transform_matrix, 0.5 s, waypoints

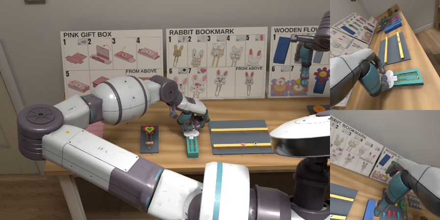R 705 -50 293, 0 0 -100, 100 0 0, 119, tips 21 -14 152, 30 130 154, 6 130 155. L 610 302 35, 0 0 -100, -53 85 0, 0, tips 24 -45 133, 27 -71 135, 9 -56 79. Base. Camera -373 231 1049, 72 13 -68, 17 -99 -1
right matrix: 0.000 1.000 0.000 0.705 1.000 0.000 0.000 -0.050 0.000 0.000 -1.000 0.293; gripper: 0.119; thumb: 0.021 -0.014 0.152; index: 0.030 0.130 0.154; middle: 0.006 0.130 0.155
left matrix: -0.849 -0.529 -0.004 0.610 -0.529 0.849 -0.001 0.302 0.004 0.002 -1.000 0.035; gripper: 0.000; thumb: 0.024 -0.045 0.133; index: 0.027 -0.071 0.135; middle: 0.009 -0.056 0.079
base: 0.000 0.000 0.000

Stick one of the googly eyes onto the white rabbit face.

right matrix: 0.000 1.000 -0.001 0.705 1.000 0.000 0.000 -0.051 0.000 -0.001 -1.000 0.292
left matrix: -0.853 -0.521 -0.004 0.610 -0.521 0.853 0.001 0.302 0.003 0.003 -1.000 0.030; thumb: 0.024 -0.043 0.133; index: 0.027 -0.073 0.135
